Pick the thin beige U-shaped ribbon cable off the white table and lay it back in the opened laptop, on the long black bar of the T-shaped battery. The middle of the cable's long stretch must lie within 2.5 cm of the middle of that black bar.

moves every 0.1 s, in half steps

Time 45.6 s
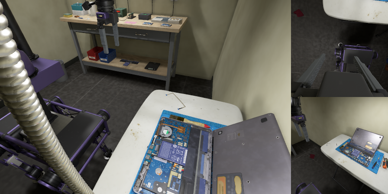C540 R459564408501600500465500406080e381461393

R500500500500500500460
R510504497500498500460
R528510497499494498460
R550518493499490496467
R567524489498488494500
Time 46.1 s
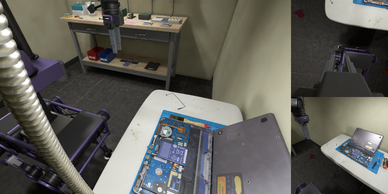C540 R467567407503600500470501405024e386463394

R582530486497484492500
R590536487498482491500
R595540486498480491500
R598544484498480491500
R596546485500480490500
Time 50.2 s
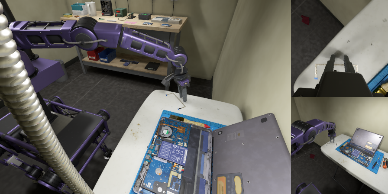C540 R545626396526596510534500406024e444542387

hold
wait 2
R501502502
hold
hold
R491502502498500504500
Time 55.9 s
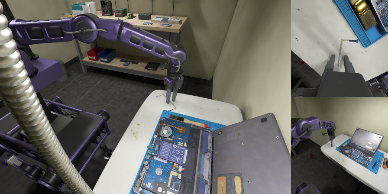C540 R528626391500600500411500454023e444538392

hold
hold
hold
R499502498493500498500
R499502498483500490500
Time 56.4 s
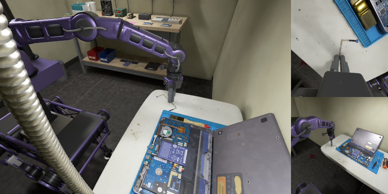C540 R528626391501600498411500454005e444537393

R499502498475500486500
R499502498472500486500
R498502501472500486500
R498502501472500486500
R498498501480500490500
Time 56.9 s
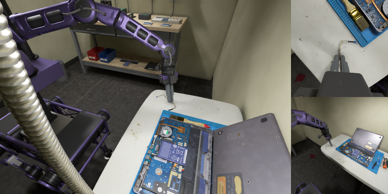C540 R528626391515595472411500454005e440527408

R500490500494500499500
R502474499508500504500
R501458502516500508500
R501446502520500510500
R500440500521500512500
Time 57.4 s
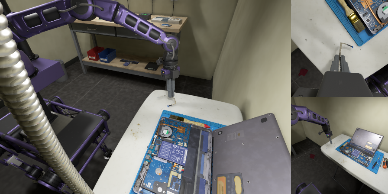C540 R528616391510598482411500454005e440523404

R500444500517500510500
R501454502510500507500
R500470500505500504500
hold
hold
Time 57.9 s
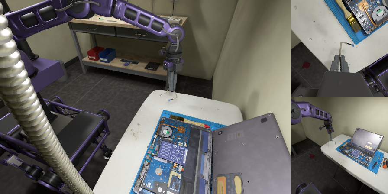C540 R528607391506599489411500454005e440520398

hold
hold
hold
hold
hold
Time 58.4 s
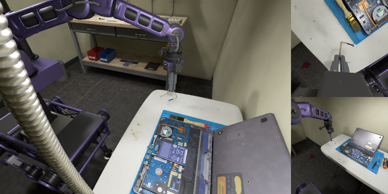C540 R528608391506599489411500454005e440520398

R502496489498488501500
R502492473500474503500
R503488458498460504500
R502486446496450505500
R503486435496440505500
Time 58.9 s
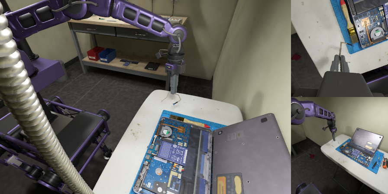C540 R528605380506599489432496427005e440519393

R505486426494434505500
R506488425492432503500
R505490426492432503500
R503494425492432503500
R503494425491430502500
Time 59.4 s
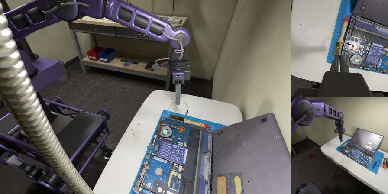C540 R530602360511599487489488401005e439517381

R505494424493430500500
R506496425492430499500
R506500425492432499500
R505500426493432498500
R505502424494430495500
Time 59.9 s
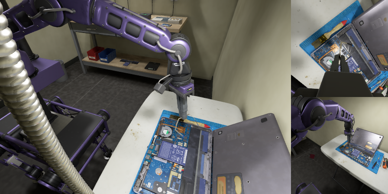C540 R531602342519597489544481412005e436517366

R503504425494430495500
R503508425494430495500
R505512426495432494500
R506514435497440492500
R505516446498452494500
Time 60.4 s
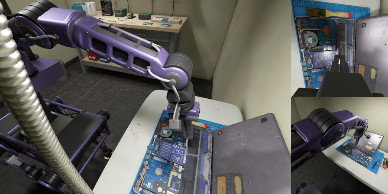C540 R532604322529596499586474456005e432525350

R503516460498472497500
R503516470
R502508486
R501504494
hold
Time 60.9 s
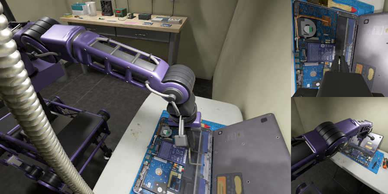C540 R532607315530595502590472467004e433535347

hold
hold
hold
hold
R502514499
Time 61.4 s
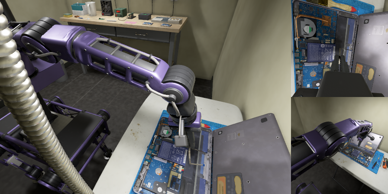C540 R533607315530595502590472467004e433535347

R502528499
R502538499502502499500
R502536499499502496500
R503534498
R505528496
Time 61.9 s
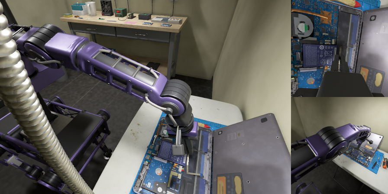C540 R533616314532595501589471466004e433539347

R506526498499500498500
R504518499499500496500
R509510498498500494500
R514506495497500492500
R516506495498498494500
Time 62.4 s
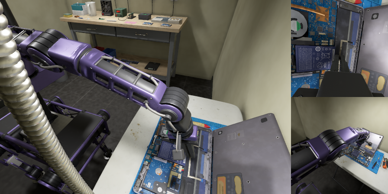C540 R536620314536593500588466467004e433541347

R514502492498500494500
R512502496498500494500
R508498497
R502500499499500498500
hold
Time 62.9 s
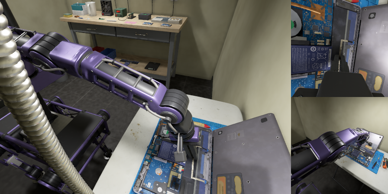C540 R538621313539592499587463467004e434543347

R502498499
hold
hold
hold
hold
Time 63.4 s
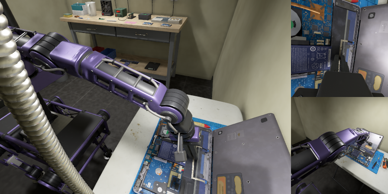C540 R538620313539592498587463467004e434544347

R500500500500500500516
hold
hold
R498502501
R498500501
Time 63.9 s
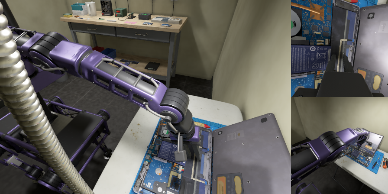C540 R538620313539592498587462467020e434543347

R496488501
R496470501
R491444502
R484430505
R476424508
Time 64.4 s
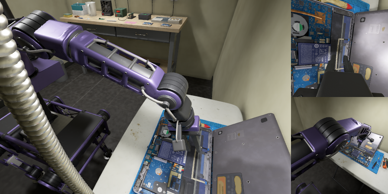C540 R535607314539592498587462467020e431531345

R473430510
R474444509
R479460508
R486480505
hold
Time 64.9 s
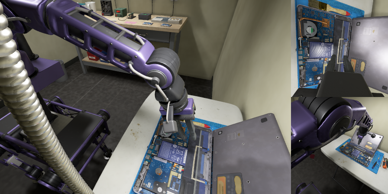C540 R530596316539592498587462467020e425514344

hold
hold
hold
hold
hold
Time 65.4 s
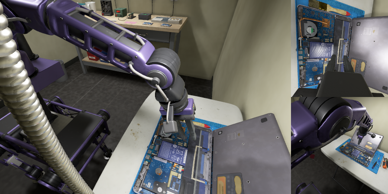C540 R530596316539592498587463467020e425514344

hold
hold
hold
hold
hold
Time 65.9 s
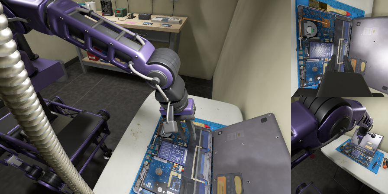C540 R530596316539592498587463467020e425514344

done
